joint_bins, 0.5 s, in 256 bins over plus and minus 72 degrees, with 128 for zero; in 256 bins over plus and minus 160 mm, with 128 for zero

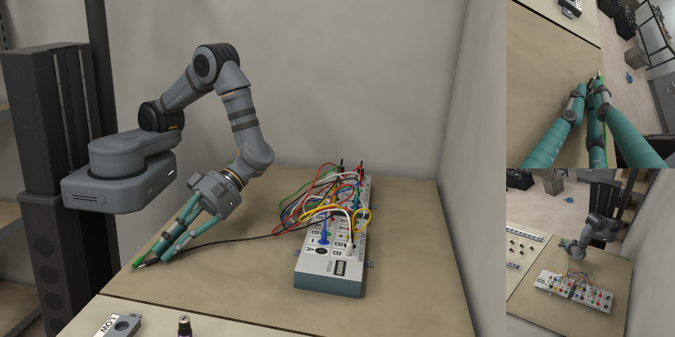R joints -66 95 46 111 -93 76 -137, 289 -238 841, -49 -71 -50, -29 -41 86, 14. Torso joints 639. Base. Camera 668 -973 1340, -23 90 -36, 97 24 1

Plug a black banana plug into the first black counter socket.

129 129 129 128 126 127 130 0 128 128 128 128
